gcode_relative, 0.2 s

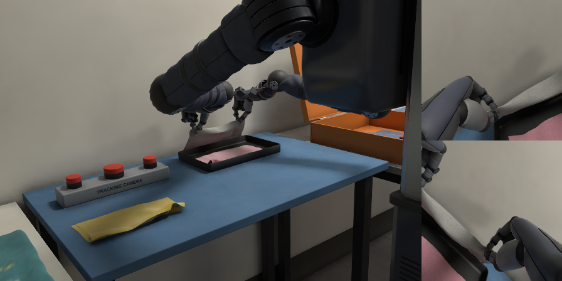R 705 -145 109, 38 2 -93, 90 23 37, 0, tips 16 41 123, 17 55 124, 7 45 63, -10 43 56, -22 42 51. L 693 50 106, 37 2 -93, -92 -12 -37, 0, tips 16 -40 123, 17 -54 124, 7 -45 63, -11 -43 56, -22 -42 51. Base. Camera -507 734 441, 82 -51 -26, -54 -84 -6

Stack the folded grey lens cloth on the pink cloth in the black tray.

T1 G91 G1 X-21.8 Y-0.9 Z-8.9 A0.0 B1.2 C0.0 S0.0
T2 G91 G1 X-21.6 Y-1.3 Z-8.6 A0.0 B1.2 C0.0 S0.0
